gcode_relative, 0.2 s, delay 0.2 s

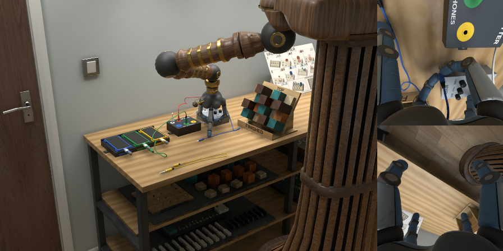R 411 -496 283, 0 0 -100, 0 100 0, 195, tips 0 -110 179, 109 0 179, 0 109 179, -109 0 179. L 628 244 31, 13 -8 -99, 53 85 0, 8, tips 0 14 163, 138 0 165, 0 -14 163, -137 0 165. Base. Camera -1331 1165 938, 85 -34 -39, -38 -93 -1

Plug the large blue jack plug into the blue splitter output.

T2 G91 G1 X0.0 Y0.0 Z0.0 A0.0 B0.0 C0.0 S0.0
